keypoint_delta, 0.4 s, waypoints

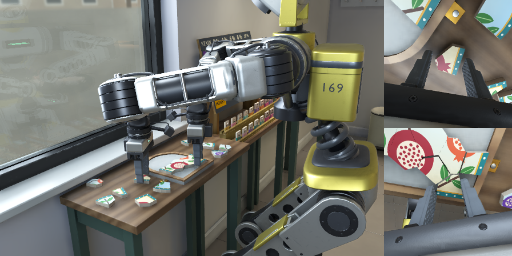R 8 454 1049, 0 100 0, 15 0 99, 38. L -157 467 969, 0 100 0, -16 0 -99, 47. Base. Camera 488, -1 32 95, 100 3 0

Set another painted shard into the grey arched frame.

R499501499501500504500500495 L500501500
